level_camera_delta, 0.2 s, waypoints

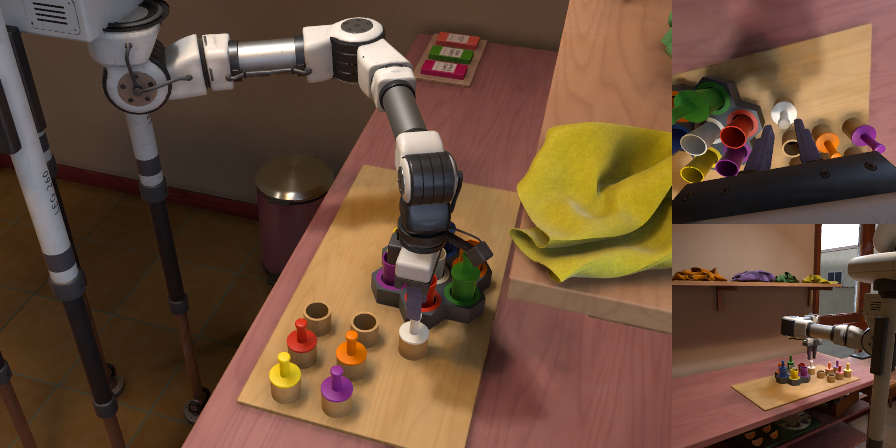R 117 776 784, 0 100 0, -31 0 -95, 29. Base. Camera 888, 0 62 78, 100 0 0

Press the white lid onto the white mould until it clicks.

R497511497500500500500 B500500500
